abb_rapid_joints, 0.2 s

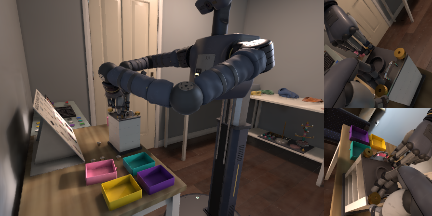R joints 69 73 -79 120 97 -51 -28, 428 -220 193, 0 0 -100, 36 93 0, 20, tips 13 30 124, 24 65 125, 6 64 124, -10 40 60, -22 40 55. L joints 67 9 -67 76 92 -78 -52, 493 -87 192, 0 0 -100, 37 93 0, 20, tips 18 -29 124, 24 -64 125, 6 -63 125, -10 -41 60, -21 -39 54. Torso joints 757. Base. Camera 649 680 437, -41 -87 -26, -91 42 3
T_ROB_R: MoveAbsJ [68.9,72.9,-79.2,120.0,96.8,-51.0,-28.4], vmax, fine, tool0;
T_ROB_R: g_MoveTo 19.6;
T_ROB_R: Set_thumb [12.8,29.7,123.9];
T_ROB_R: Set_index [23.9,64.8,124.9];
T_ROB_R: Set_middle [6.3,63.8,124.3];
T_ROB_R: Set_ring [-9.7,40.3,60.0];
T_ROB_R: Set_little [-21.5,39.7,54.5];
T_ROB_L: MoveAbsJ [66.6,9.2,-66.9,76.2,91.6,-78.3,-52.0], vmax, fine, tool0;
T_ROB_L: g_MoveTo 19.6;
T_ROB_L: Set_thumb [17.9,-29.2,123.8];
T_ROB_L: Set_index [23.8,-64.1,125.1];
T_ROB_L: Set_middle [6.0,-63.4,124.7];
T_ROB_L: Set_ring [-9.9,-40.5,60.1];
T_ROB_L: Set_little [-21.1,-39.5,54.4];
Set_torso [757.1];
Set_base [0.0,0.0,0.0];

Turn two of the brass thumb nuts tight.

T_ROB_R: MoveAbsJ [68.7,68.7,-77.4,113.4,107.8,-59.9,-50.0], vmax, fine, tool0;
T_ROB_R: g_MoveTo 22.5;
T_ROB_R: Set_thumb [13.3,28.4,123.6];
T_ROB_R: Set_index [23.7,66.6,124.8];
T_ROB_R: Set_middle [6.3,65.4,124.1];
T_ROB_R: Set_ring [-9.8,40.4,60.3];
T_ROB_R: Set_little [-21.2,39.7,55.1];
T_ROB_L: MoveAbsJ [65.0,13.4,-67.6,85.6,82.3,-70.6,-30.6], vmax, fine, tool0;
T_ROB_L: g_MoveTo 23.4;
T_ROB_L: Set_thumb [17.3,-27.9,123.9];
T_ROB_L: Set_index [23.5,-66.6,124.9];
T_ROB_L: Set_middle [6.0,-66.2,124.6];
T_ROB_L: Set_ring [-10.0,-40.2,61.3];
T_ROB_L: Set_little [-21.1,-39.5,55.4];
Set_base [0.1,0.0,0.0];
